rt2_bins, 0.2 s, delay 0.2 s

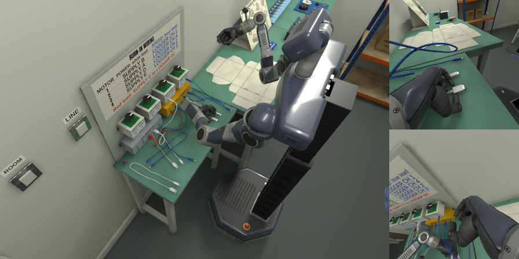R 490 -323 372, 11 87 -48, 93 -26 -26, 6, tips 17 32 106, 18 63 108, 6 43 74, -10 40 66, -21 39 60. L 396 -115 -2, -47 -1 -88, -1 100 0, 14, tips 17 -26 107, 18 -65 109, 7 -44 65, -10 -41 58, -22 -41 53. Base. Camera 26 787 1216, 28 -52 -81, -86 -51 2

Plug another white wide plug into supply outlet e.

0 128 128 128 128 128 128 237 128 128 128 128 128 128 128 128 128 128 128 128 128 128 128 128 128 127 128 128 128 219 129 127 127 128 129 128 128 128 128 128 128 128 128 128 128 128 128 128
